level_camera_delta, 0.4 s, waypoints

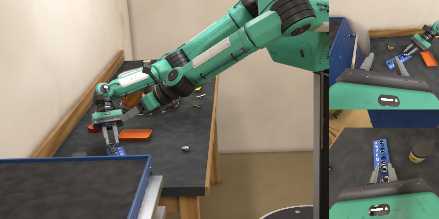R -246 723 1816, 17 64 -75, -98 0 -22, 22. L -154 555 1612, -81 52 27, 37 9 93, 60. Camera 776, -3 32 95, 100 8 0

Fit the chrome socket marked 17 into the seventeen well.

R500510500500500500495 L500500500
